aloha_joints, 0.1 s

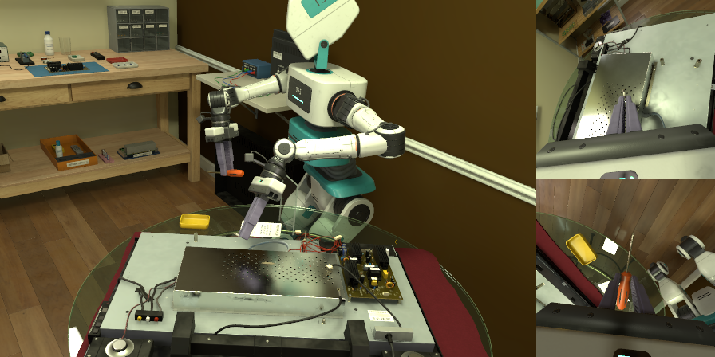R joints 73 7 -69 84 -100 93 129, 439 76 147, -9 26 -96, -84 -54 -7, 26. L joints 116 83 -123 103 -124 61 28, 530 553 175, 53 34 -77, 6 -93 -37, 4. Torso joints 297. Base. Camera 923 1664 888, -34 -84 -42, -94 35 6
[2.031, 1.443, -2.155, 1.806, -2.157, 1.058, 0.497, 0.03, 1.279, 0.120, -1.203, 1.462, -1.740, 1.628, 2.257, 0.20, 0.297, 0.000, 0.000, 0.000]

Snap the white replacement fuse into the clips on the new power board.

[2.044, 1.538, -2.127, 1.787, -2.152, 1.109, 0.318, 0.00, 1.285, 0.047, -1.281, 1.422, -1.784, 1.634, 2.170, 0.00, 0.297, 0.000, 0.000, 0.000]
